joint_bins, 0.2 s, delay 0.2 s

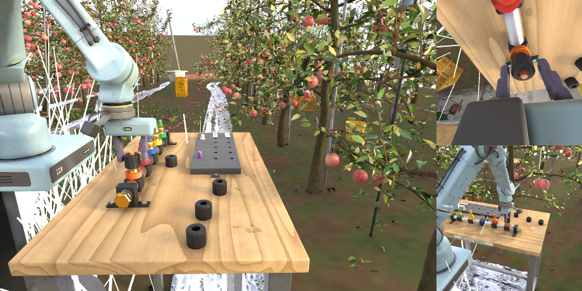R joints 55 33 34 121 -42 41 -95, 429 -206 944, 0 0 -100, 100 -7 0, 44. Torso joints 547. Camera 638 -800 1155, 1 95 -30, 100 -1 0

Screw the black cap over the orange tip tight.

135 133 137 125 120 134 83 155 128
